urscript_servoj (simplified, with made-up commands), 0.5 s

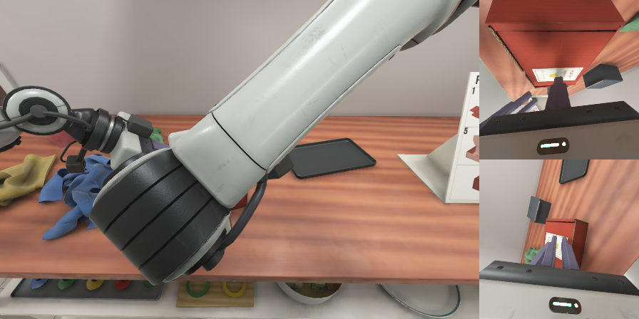R joints 131 7 -108 127 -101 91 32, 426 -55 127, 74 -21 -63, -65 -1 -76, 13. L joints 97 39 -93 100 -66 45 -26, 503 -19 99, 15 -73 -67, 98 19 1, 0. Torso joints 254. Base. Camera 151 -23 393, 74 -21 -64, -28 -96 0
right: servoj([2.2918, 0.1148, -1.8784, 2.2206, -1.7686, 1.5813, 0.5642])
right: rq_move(229)
left: servoj([1.6958, 0.6807, -1.6291, 1.7461, -1.1487, 0.7878, -0.4495])
left: rq_move(255)
set_torso([0.254])
set_base([0.000, 0.000, 0.0000])

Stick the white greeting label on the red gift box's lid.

right: servoj([2.3266, 0.4831, -1.9281, 2.1813, -1.5331, 1.6169, 0.0585])
left: servoj([1.7140, 0.6952, -1.6271, 1.7875, -1.1588, 0.7885, -0.4117])
set_base([0.000, 0.000, 0.0001])
